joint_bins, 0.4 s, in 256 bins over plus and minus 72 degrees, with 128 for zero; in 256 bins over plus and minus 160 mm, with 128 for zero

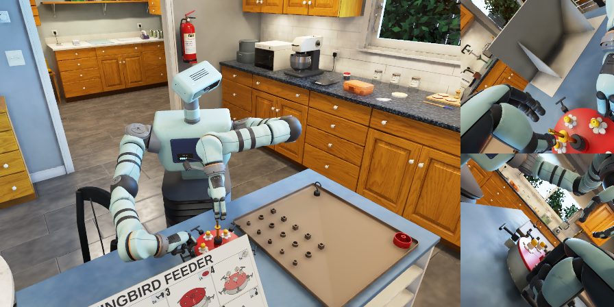R joints 90 22 -45 30 -99 120 47, 593 -16 40, -21 37 -91, -44 79 42, 0, tips 18 37 68, 15 40 105, 5 37 63. L joints 120 51 -82 100 107 -105 123, 579 73 168, 1 0 -100, -97 -24 -1, 29, tips 13 -19 105, 20 -60 106, 5 -60 105. Torso joints 156. Base. Camera 1341 47 752, -89 8 -45, 9 100 -1

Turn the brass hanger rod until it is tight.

128 128 128 128 128 128 128 0 128 128 128 128 128 128 128 128 128 145 112 104 111 158 110 180 91 128 128 128 128 128 128 128 128 128 128 128 128 128
